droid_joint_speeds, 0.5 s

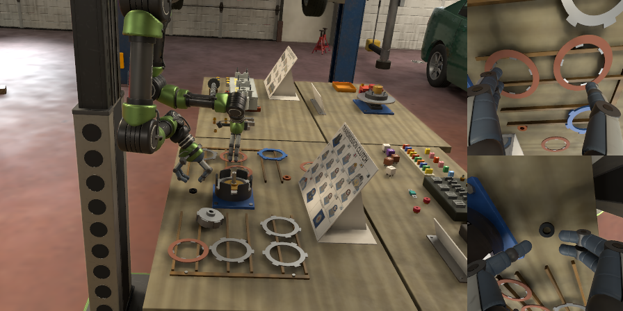R joints -81 -20 103 -45 -89 -81, 208 -2 862, 9 -2 -100, -96 25 -9, 38, tips 0 -28 129, 12 27 131, -12 27 130. L joints -12 -15 105 -40 -92 -88, 367 233 892, 0 0 -100, 16 99 0, 126, tips 0 76 145, 12 -74 147, -12 -74 146. Torso joints 781. Base. Camera 296 -1569 1650, 3 92 -40, 100 -1 5

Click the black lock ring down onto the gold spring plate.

[0.00, 0.02, -0.16, 0.00, 0.10, 0.09, 0.70, 0.000, 0.000, 0.000, 0.000, 0.000, 0.000, 0.000, 0.000, 0.000, 0.00, 0.00, 0.00, 0.00, 0.00, 0.00, 0.00, 0.000, 0.000, 0.000, 0.000, 0.000, 0.000, 0.000, 0.000, 0.000, 0.000, 0.000, 0.000, 0.000]
